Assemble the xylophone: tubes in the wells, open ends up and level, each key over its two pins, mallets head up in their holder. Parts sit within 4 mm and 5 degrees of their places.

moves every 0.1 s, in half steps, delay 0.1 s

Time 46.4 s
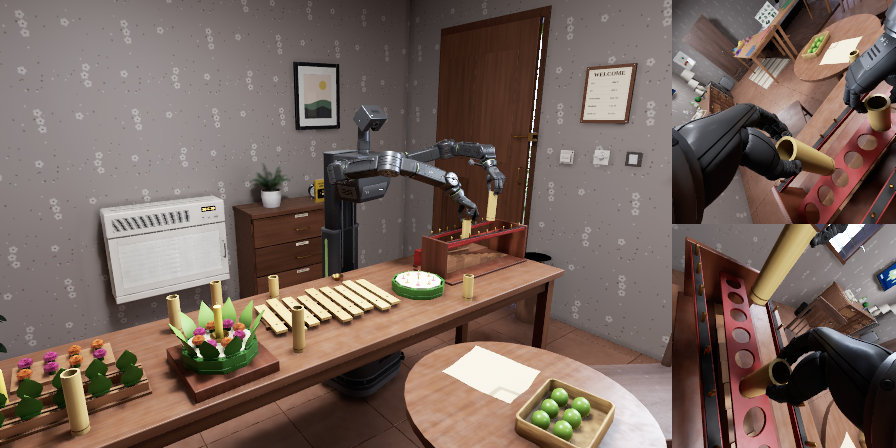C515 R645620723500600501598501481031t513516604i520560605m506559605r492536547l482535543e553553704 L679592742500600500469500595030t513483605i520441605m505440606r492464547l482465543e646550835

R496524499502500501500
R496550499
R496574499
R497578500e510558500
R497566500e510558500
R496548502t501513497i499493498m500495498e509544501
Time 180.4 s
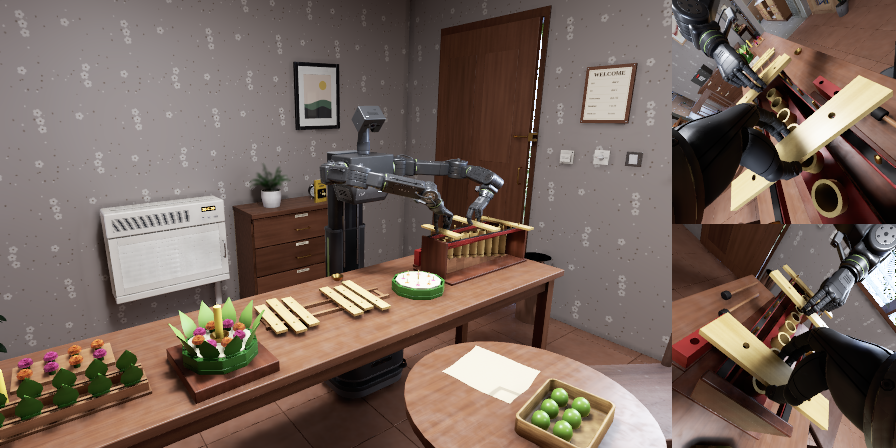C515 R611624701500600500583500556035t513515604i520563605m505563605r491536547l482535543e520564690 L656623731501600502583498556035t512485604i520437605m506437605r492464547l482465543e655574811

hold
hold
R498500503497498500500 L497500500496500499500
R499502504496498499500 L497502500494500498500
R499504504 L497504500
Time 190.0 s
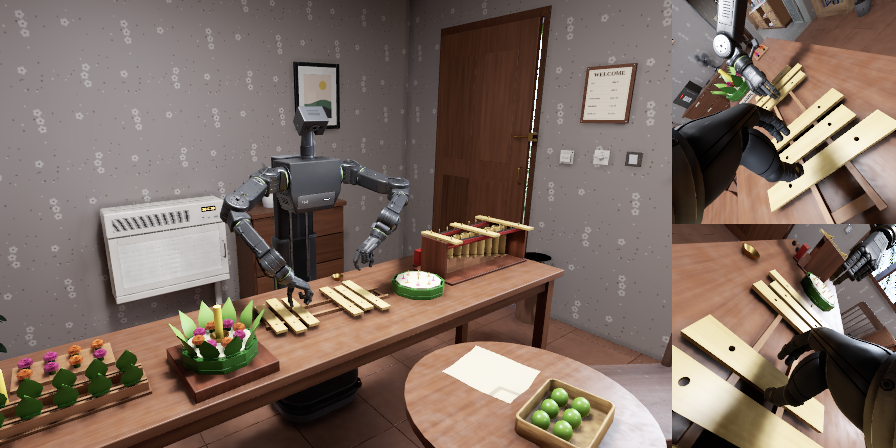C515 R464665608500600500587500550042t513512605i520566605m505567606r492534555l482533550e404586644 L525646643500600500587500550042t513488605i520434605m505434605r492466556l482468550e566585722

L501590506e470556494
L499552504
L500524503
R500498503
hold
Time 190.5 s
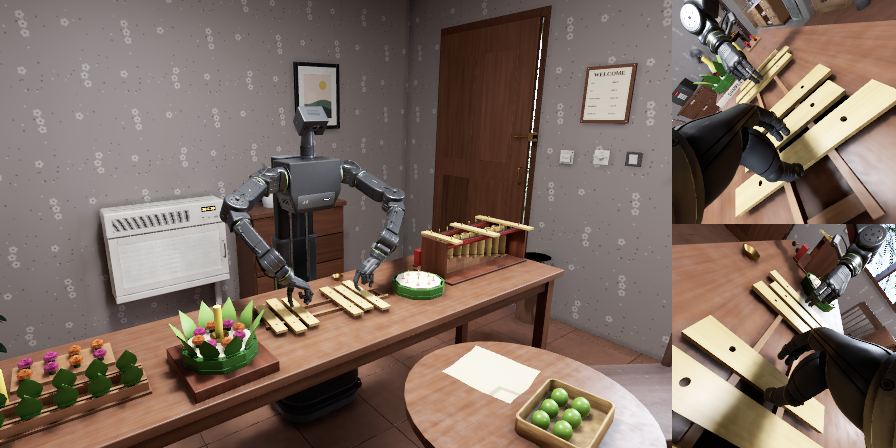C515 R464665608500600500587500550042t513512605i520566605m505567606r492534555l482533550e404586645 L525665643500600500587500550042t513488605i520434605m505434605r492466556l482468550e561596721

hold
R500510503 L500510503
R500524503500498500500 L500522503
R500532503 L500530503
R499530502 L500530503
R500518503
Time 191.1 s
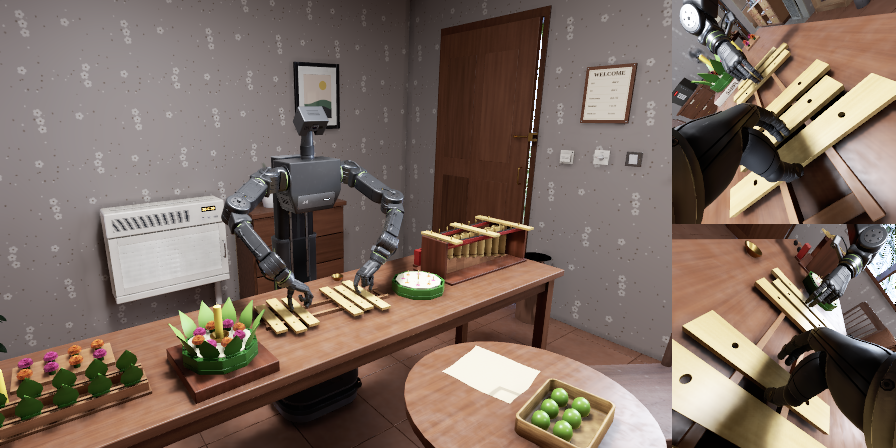C515 R464668608500600500586500550042t513512605i520566605m505567606r492534555l482533550e405588645 L525668643500600500587500550042t513488605i520434605m505434605r492466556l482468550e559598721

R500508503 L500508503
hold
Rt500503500i500497500m500497500 Lt500497500i500503500m500503500
Rt500505500i500495500m500495500 Lt500495500i500505500m500504500
L500500503502500501500m500504500
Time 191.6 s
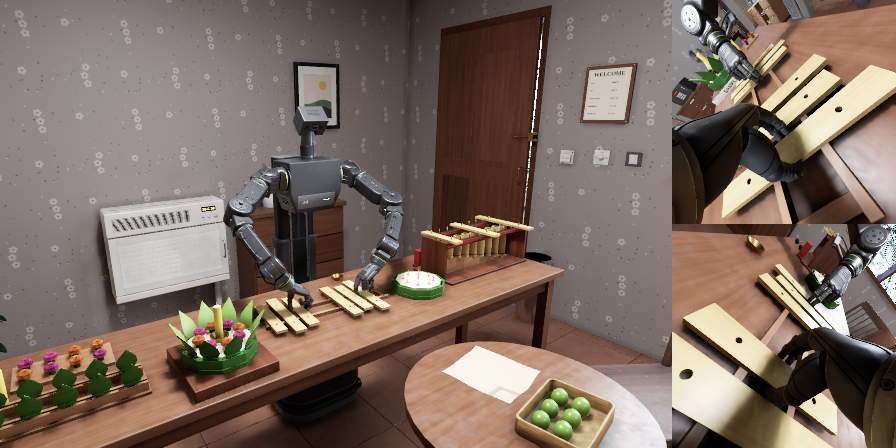C515 R464671608500600500586500550041t513512605i520566605m505566606r492534555l482533550e407590645 L525670643500600500587500550040t513487605i520434605m505435605r492466556l482468550e558600720

Rt500505499i499498500m500498499 Lt500495499i500501500m500501500l500499499
Rt500511498i499497499m500497498r500500498l500500498 Lt500489498i500503500m500503499r500500498l500500498
Rt501516497i499494499m500494498l501500498 Lt501484497i499505499m500506498
R500494503r500500498 L499496504i499506499r500500497l501500498
R504476505t501515497i499491499m500492498r500500498l501501498 L501478506t501484497i499508499m500509498l501500498
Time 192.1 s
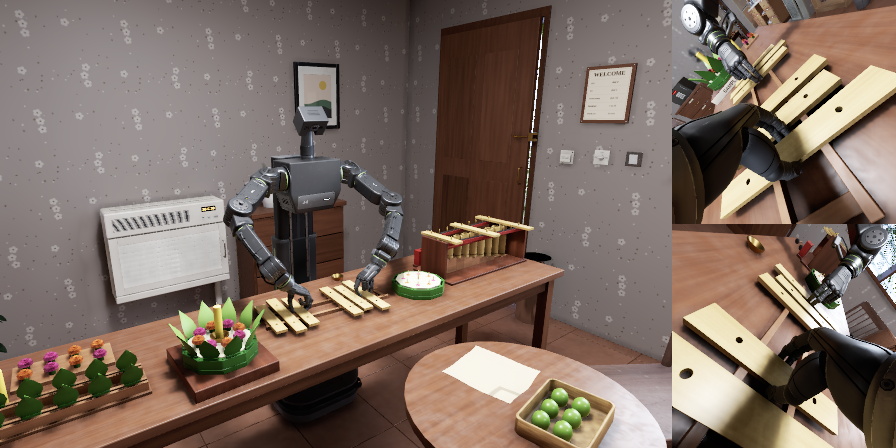C515 R464671608500600500586500550036t513515604i520564605m505564605r492534554l482533548e407590645 L525670643500600500587500550036t513485604i520436605m505436605r492466554l482467549e558600720

R510456510r500500498 L509456509t501485497r500500498
R538442527r500500498l500500498e496464492 L534438524498498499500r500500498l500500498e549462525
R569438544500498500500r500500498l500500498 L562432544r500500498l500500498e567456545
R593434556 L583430559499496502500e577454561
R603434563500498500500r500500498l500500498 L591428565m499508498r499500498l500500498
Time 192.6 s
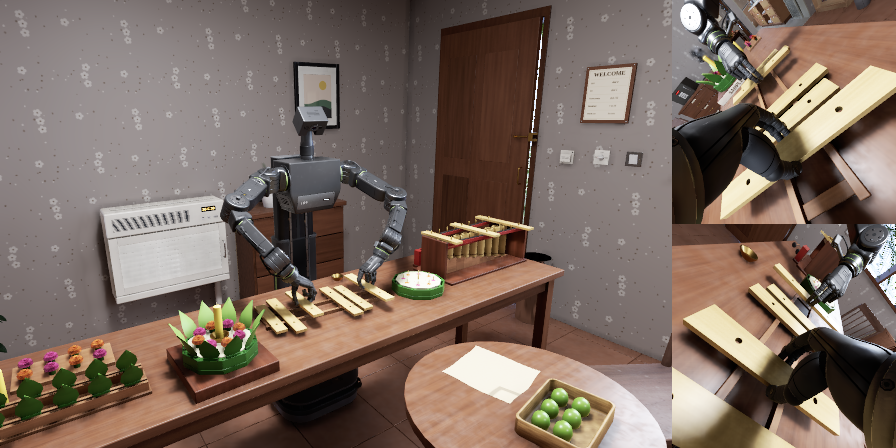C515 R470663611500600500586500551035t513516604i520563605m505563605r492534551l482534546e405585644 L530662646501600500586500550035t513485604i520437605m506437605r492466551l483467546e565594725

R604434564500498500500 L594426564502496501500
R601434564500496500500r500501498l500501498 L594424564
R603434563e555468488 L594426564r500499498l500499499e550458572
R603434563e562464488 L595426567500498500500
R604436564501498498500e571464489 L596426565
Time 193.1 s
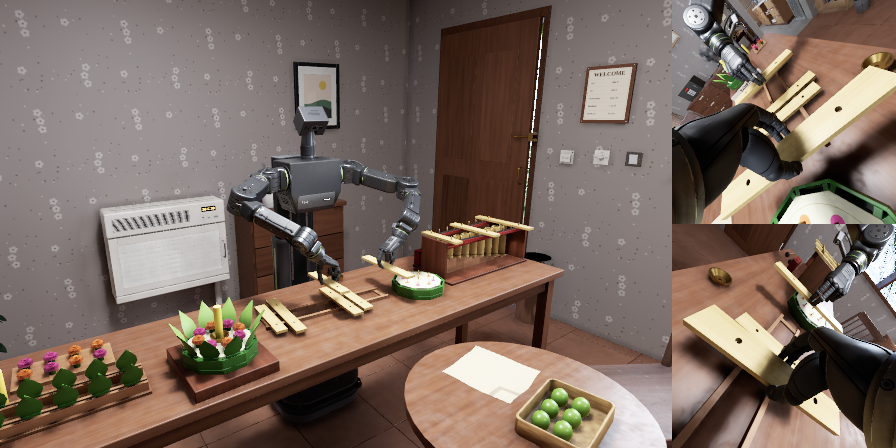C515 R490650623500600500585501552035t513516604i520563605m505563605r492535549l482534543e412577641 L548648658500600500585500552035t513485605i520437606m505437605r491466549l482467544e580585741

R603434563r500501499 L596426565502496501500
R601436564500496500500 L594426564
R601434562 L594426564502496501500
R601436564500496500500e589466506 L591428565
R603436563e590464512 L590430563
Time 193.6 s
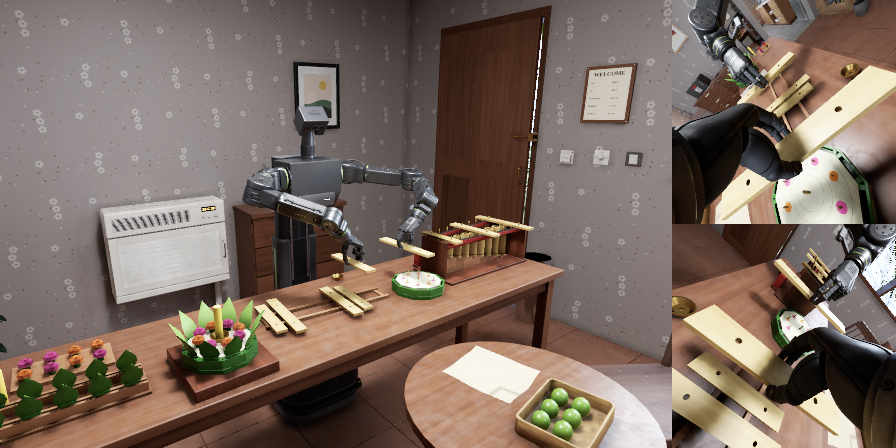C515 R515635638499600500584501554035t513516604i520563605m505563605r492536547l482535543e428569640 L570630674499600500584501554035t513485605i520437606m505437605r492465548l482466543e587577758

R601436562 L577438554501498498500
R597438561500498497500 L560450543
R581446552 L534470524
R563458539 L514484512
R537474524 L500494503
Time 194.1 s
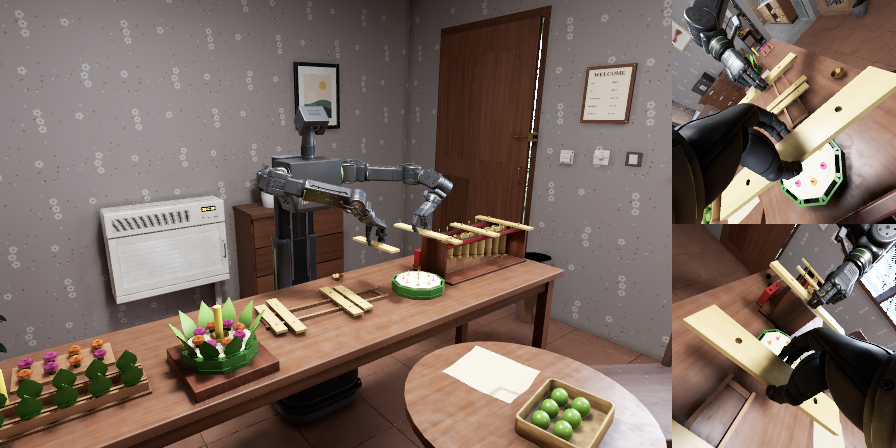C515 R537622652499600500583501556035t513516604i520563605m505563605r492536547l482535543e447562644 L586618685500600500583500556035t513485605i520437606m505437605r492465548l482466543e589573767

hold
R500494503500498500500
Re505494503
hold
hold
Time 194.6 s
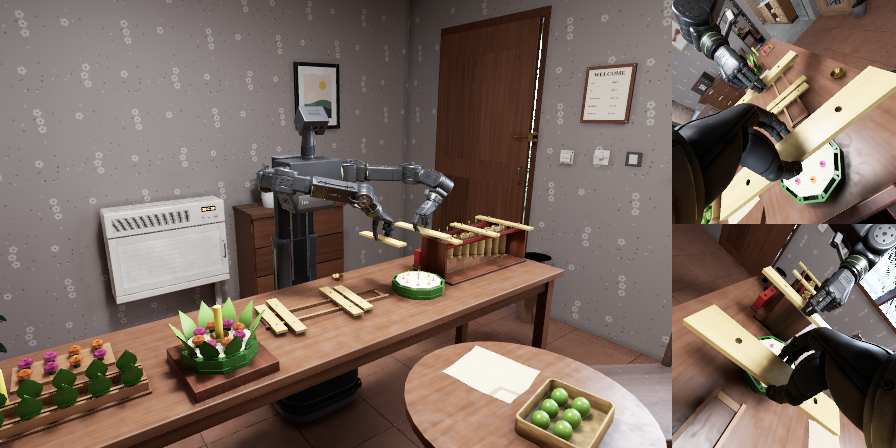C515 R542618655500600500583500556035t513516604i520563605m505563605r492536547l482535543e451561646 L587618685500600500583500556035t513485605i520437606m505437605r492465548l482466543e589573767

hold
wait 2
R494500501 L496498499
R493500500 L494498498
hold
hold
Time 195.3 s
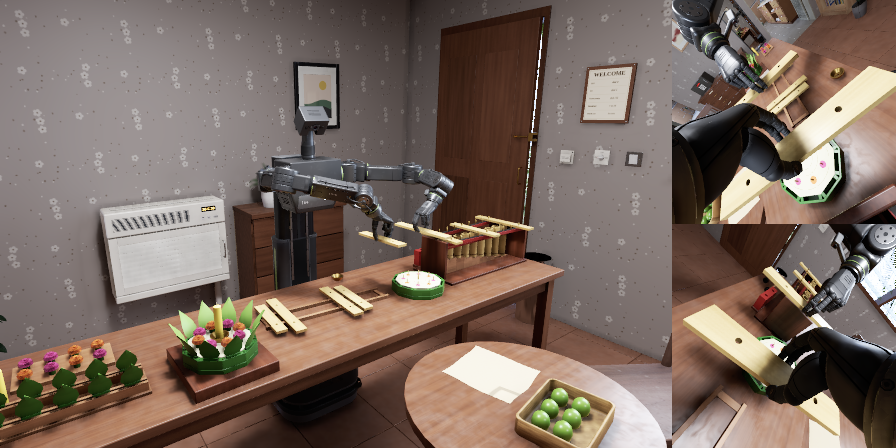C515 R542618655499600500583501556035t513516604i520563605m505563605r492536547l482535543e451560646 L587618685500600500583500556035t513485605i520437606m505437605r492465548l482466543e589573767

R496498499
hold
Lt500485497r500499499l500499500
hold
B500504500
B500511500
B500519500
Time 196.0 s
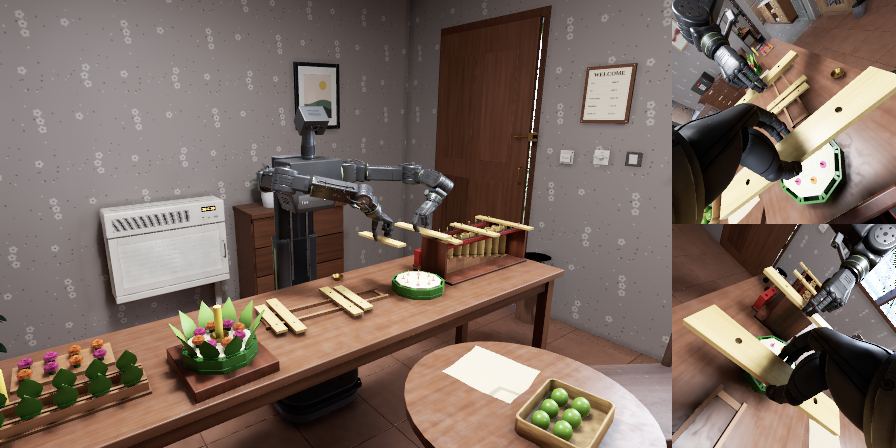C515 R542619654500600500583500556035t513516604i520563605m505563605r492536547l482535543e451560646 L586618684500600500583500556035t513485604i520437606m505437605r492465547l482465543e589573767

B500527500
B500534500
B500540499
B500546499
B500551499
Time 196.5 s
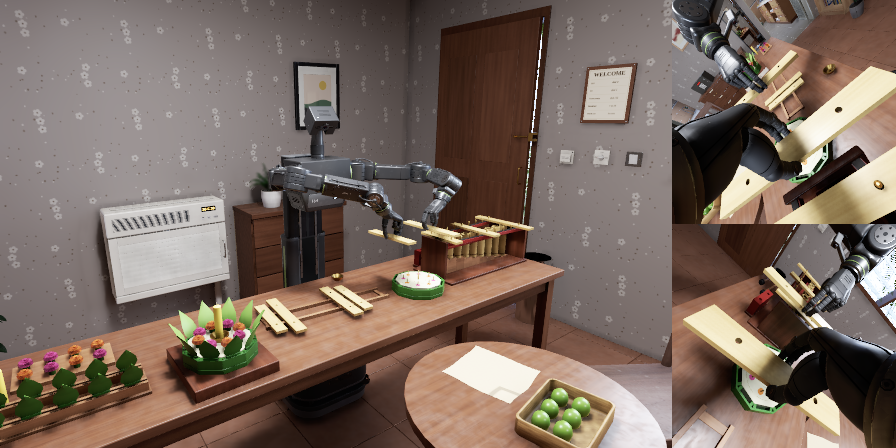C515 R554619663500600500583500556035t513516604i520563605m505563605r492536547l482535543e464560654 L599618693500600500583500556035t513485604i520437606m505437605r492465547l482465543e602573775

B500556500
B500560500
B500563500
B500565499
B500566499
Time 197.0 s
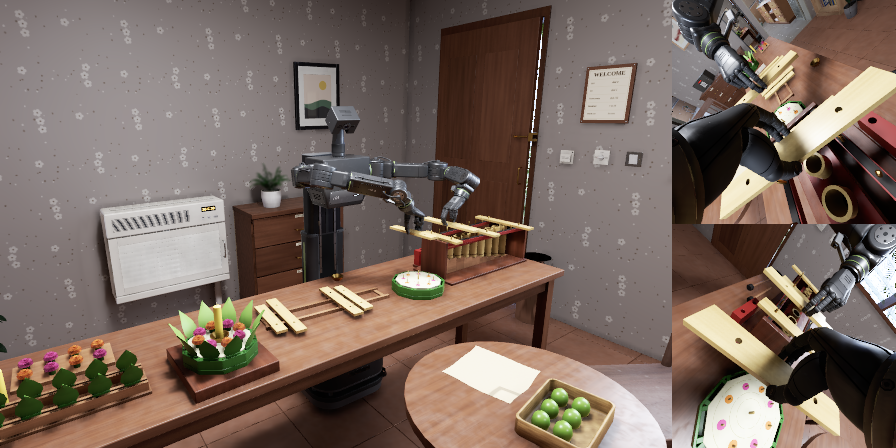C515 R579618679499600500583500556035t513516604i520563605m505563605r492536547l482535543e489560671 L624618709500600500583500555035t513485604i520437606m505437605r492465547l482465543e627573791

B500566499
B500566500
B500565500
Rt500515497i500492498m500493499 B500563499
B500559499
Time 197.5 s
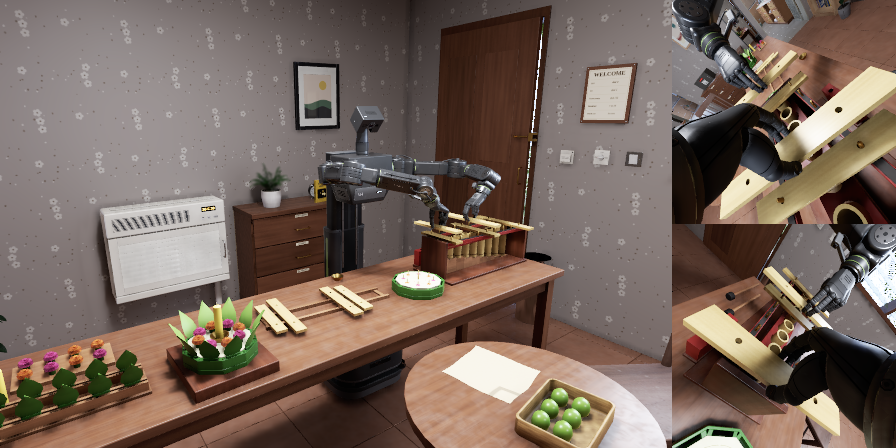C515 R608619698499600500583501556035t513516604i520563605m505563605r492536547l482535543e518560690 L653618728500600500583500555035t513485604i520437606m505437605r492465547l482465543e656573810

B500555499
L493496500 B501551500
B501546500
B500540500
B500533499
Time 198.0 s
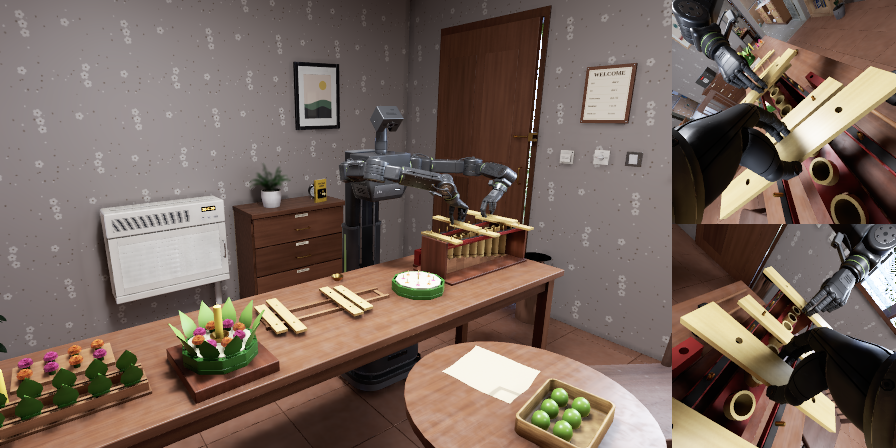C515 R630618713499600500583501556035t512516604i520563605m505564606r492536547l482535543e541560705 L675618742500600500583500555035t513485604i520437606m505437605r492465547l482465543e680573826

B500526499
B500518500
Rt502515497 B500511500
hold
hold
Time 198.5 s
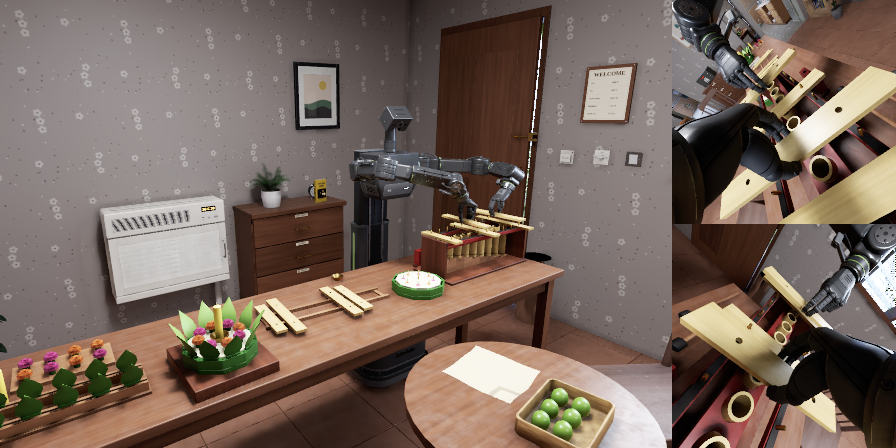C515 R642618721499600500583501556035t512516604i520563605m505564606r492536547l482535543e551560712 L687618750500600500584500555035t513485604i520437606m505437605r492465547l482465543e690573832

hold
hold
hold
hold
hold
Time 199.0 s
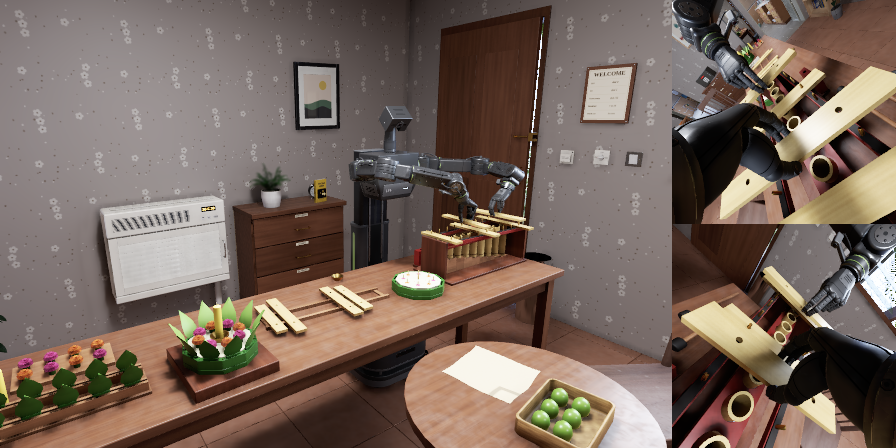C515 R642618720499600500583501556035t513516604i520563605m505564606r492536547l482535543e552560712 L687618750500600500584500555035t513485604i520437606m505437605r492465547l482465543e691573832

hold
R505504511503500500500 L505502513
R514512522506498502500 L513510524502502501500
R514524522 L513524524
R508532513 L508532513
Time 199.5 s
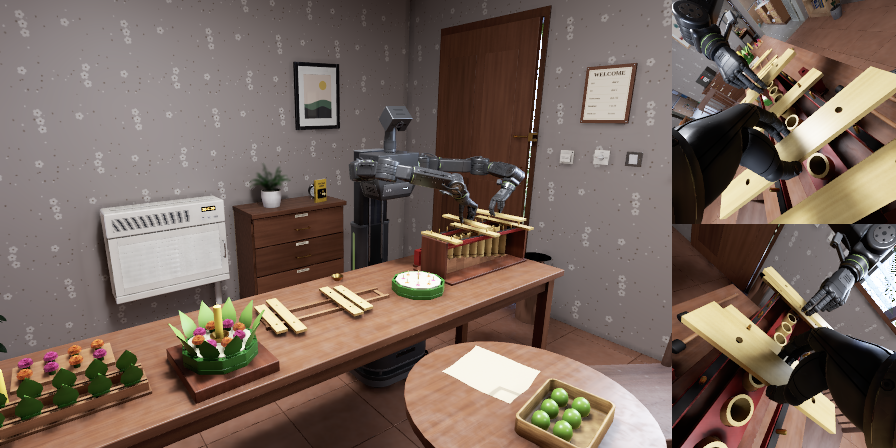C515 R643619722499600501583500556035t513516604i520563605m505564606r492536547l482535543e553561713 L688619752500600500584500555035t513485604i520437606m505437605r492465547l482465543e691573834

R500526503 L500526503
hold
Rt503515497m499493498
hold
hold
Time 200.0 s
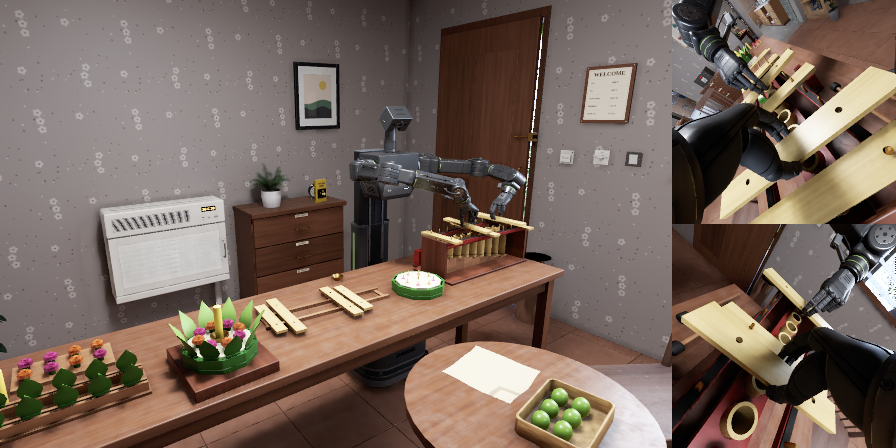C515 R645624723498600503583500556035t513515604i520563605m505564606r492536547l482535543e555565713 L690624753499600501584500554035t513485604i520437606m505437605r492465547l482465543e691575834

L498498503
hold
R496498502498500499500 L496498502500498500500
R496500502493496495500t500515497 L498500503499496502500
R498502503492496494500 L498502503
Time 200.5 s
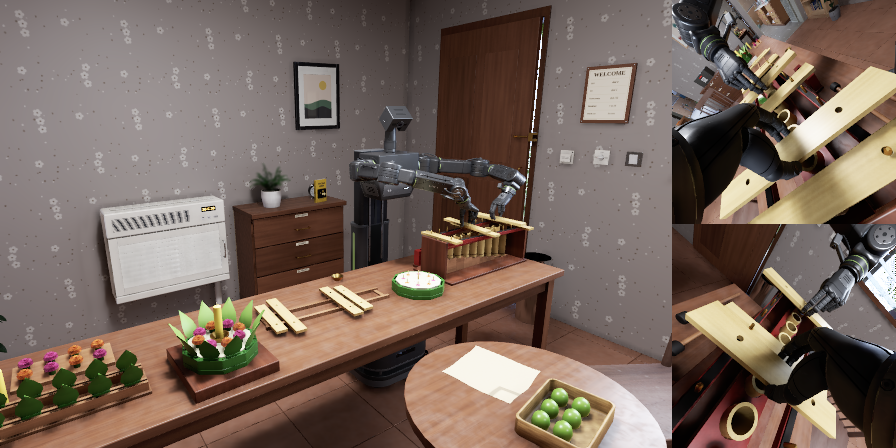C515 R645624723499600502583500556035t514515604i520563605m504563605r492536547l482535543e555564713 L690624753499600501584500555035t513485604i520437606m505437605r492465547l482465543e691575834

R498504503 L498504503
R496506502 L497506500
R497508500 L497508500
R497512500 L497512500
R497514500 L497514500
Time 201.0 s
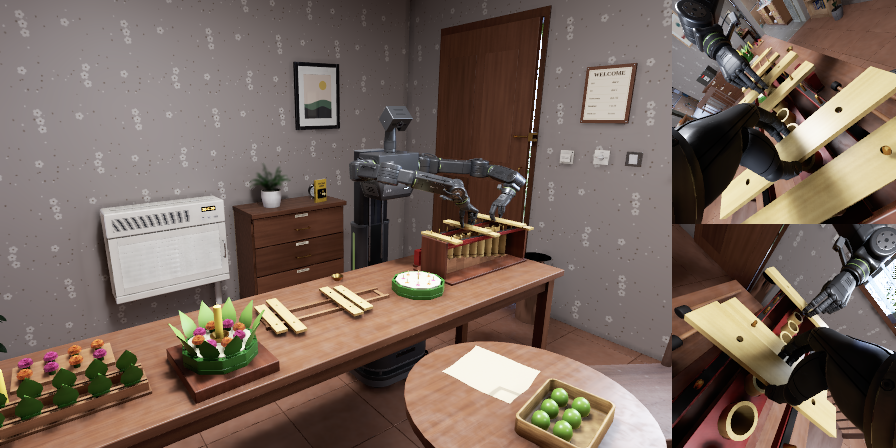C515 R645626723501600499582500558035t514515604i520563605m504563605r492536547l482535543e555565713 L690625754498600501583501556035t513485604i520437606m505437605r492465547l482465543e691576835

R496512502 L496512502
hold
R496502502t499515497
L497498500
hold
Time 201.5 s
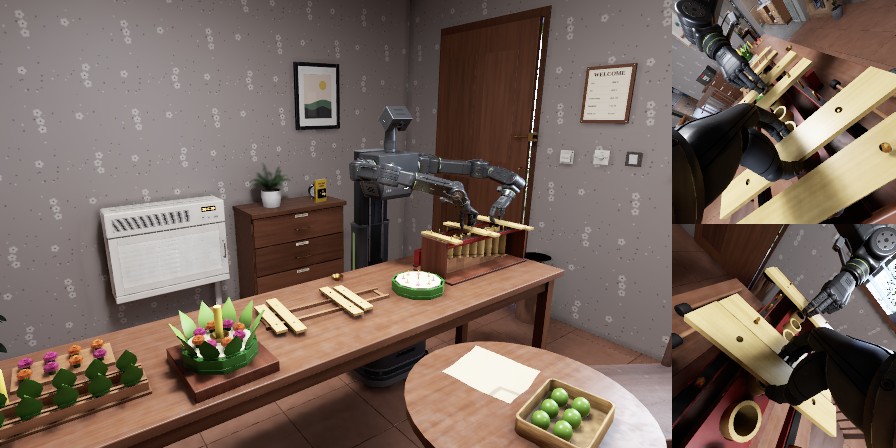C515 R645628724501600499582500558035t513515604i520563605m504563605r492536547l482535543e555566713 L690628754498600500583501556035t513485604i520437606m505437605r492465547l482465543e691577835

hold
R497510500 L497510500
R497522500t500511498i500494499m500495499e510512503 L496522502t501489498i499506498m500506498r500499500
R497522500t500504500i500498500m500498500 L496520502t500496500i500502500m500502500r500499500
Rt500499500i500501500m500501500 L497510500t500501500i500499500m500499500r500501500
Rt500499500i500502500m500502500 Lt500501500i500498500m500498500r500501500
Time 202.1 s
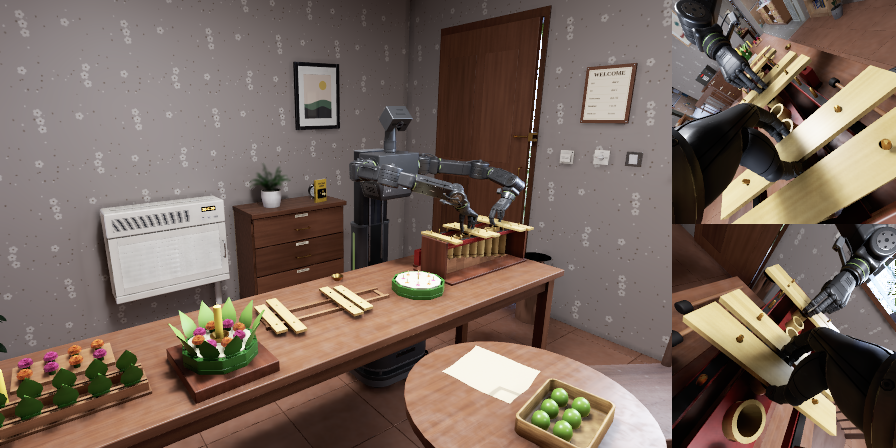C515 R645631723501600499582500558036t513515605i520563605m504563605r492536547l482535543e555567713 L690631754498600501583501556036t513485605i519437605m505437605r492464547l482465543e691578835

R496502502500498500500t500499500i500502500m500503500 Lt500502500i500498500m500498500
Rt500499500i500502500 Li500498500m500498500
R498498503i500501500m500503500 L497496500
R496478502 L497476500
R491456499m500503501 L491454499t500501500r500500501l500500501
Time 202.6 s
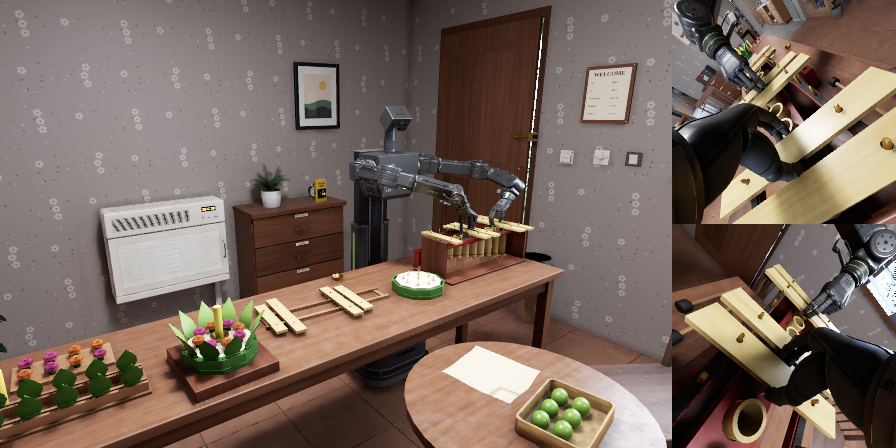C515 R645631723502600499581499558040t513512605i520566605m504564605r492536547l482535543e555568713 L690631754498600501583501556041t513487605i520434605m505434605r492465547l482465543e690578834

R465442483500502500500 L468440482r500500503e500474490
R435444467r500499503l500498502 L437440465500502500500r500501503l500502505e498476472
R405462450500504500500m501499500l500498505 L409458445501504498500r500501506l500501503e493484454
R391482440500504500500r500497504l500499503 L394480435e490494441
R386494436502506501500r500499505l500500502 L388494430498504499500l501500501e487494432
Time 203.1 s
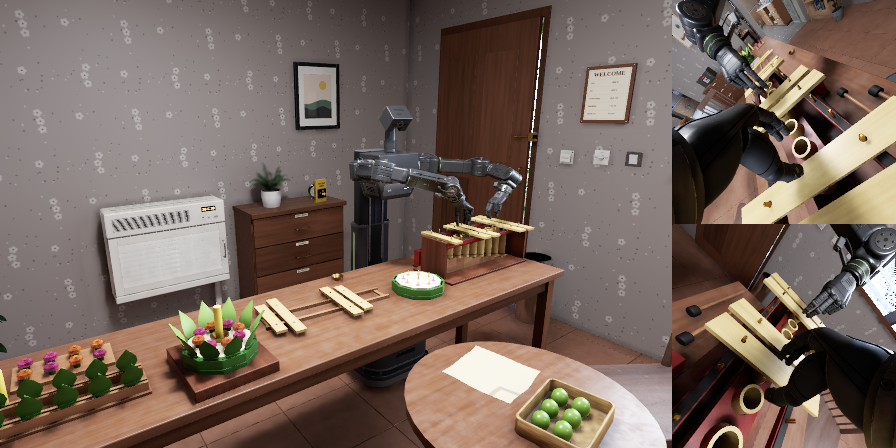C515 R636621719501600499582500557042t513512605i520566605m504567606r492535549l482533545e546562710 L682621749499600501584501555042t513488605i520433605m505433605r492466551l482467547e690574831

R383500437l500500501e399504490 L388498430r500500502
R385500438502504501500e400508496 L386498432498504499500l500500501
R382500439502504501500r500500502l500500501e404508501 L388498433498504499500l500500501
R383500437502506501500l501500501e408512506 L386498432l500500501
R383500437l501500501e414510510 L386500432499504502500l500500502
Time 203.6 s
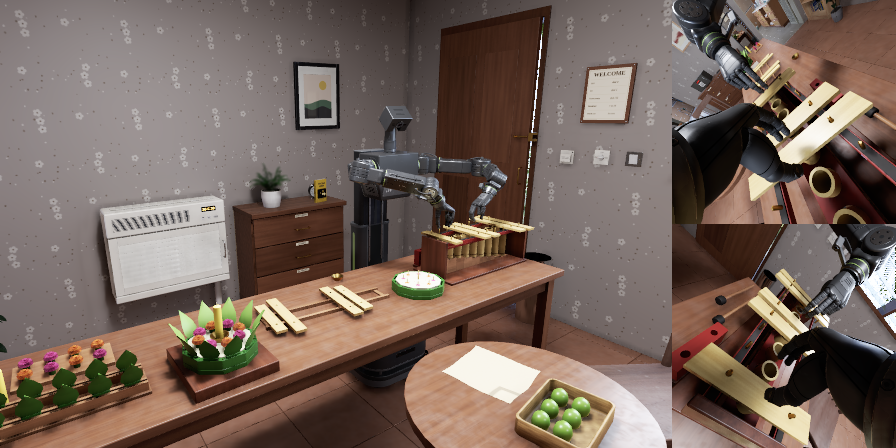C515 R612621704502600499584499554041t513512605i520566605m505566606r492534554l482533547e522562708 L658620732500600501585500552042t513488605i520433605m505433605r492466555l482467548e687572816

R383500437499504502500l500500501e419510514 L388500430500504500500
R385502438499504502500l500500502e424510517 L389498432498504499500
R386514439500506503500e434518517 L391498433498504499500
R392528441e447520516 L394498435
R405556447500504503500e462530512 L409498445497502500500
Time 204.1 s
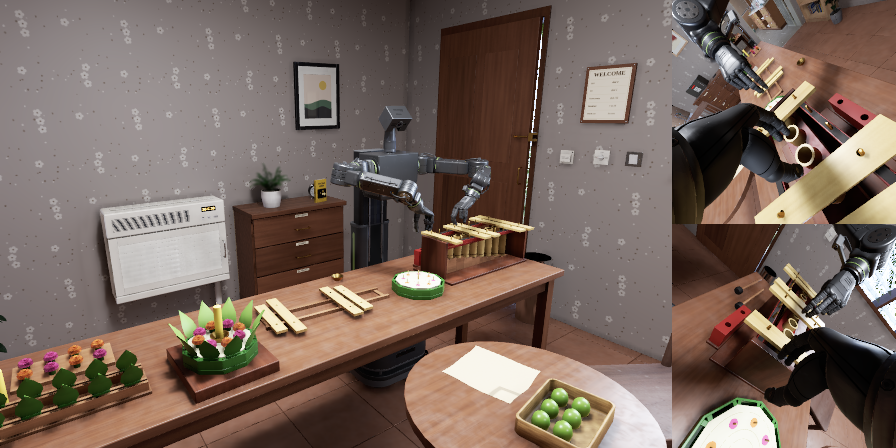C515 R589621691502600500586499551041t513512605i520566605m505566606r492534555l482533549e503565711 L636620718500600501587499550042t513488605i520433605m505433605r492466555l482467550e676572796

R422580457e478536507 L430498458497502500500
R446602472499502502500e497542500 L460498477
R470612486e513544495 L484498491
R488602496
R496580502
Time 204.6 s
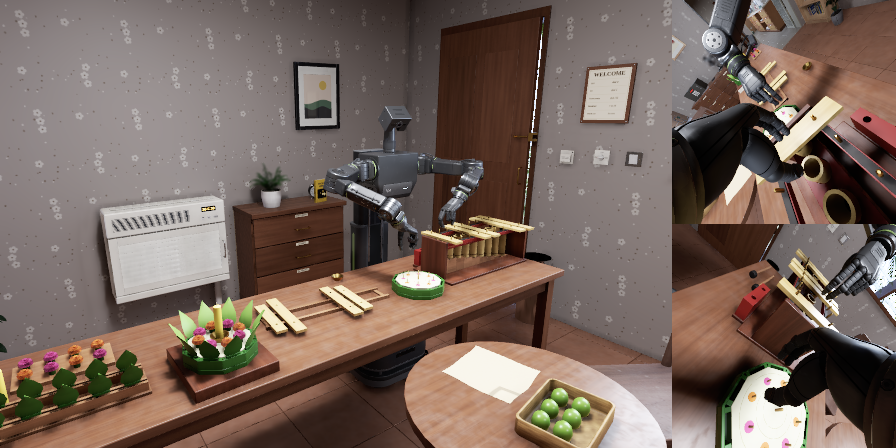C515 R571639680501600501587499549041t513512605i520566605m505566606r492534555l482533550e498573712 L619620707500600500587500549042t513488605i520433605m505433605r492466555l482467550e667571786

R498546503
hold
hold
hold
hold
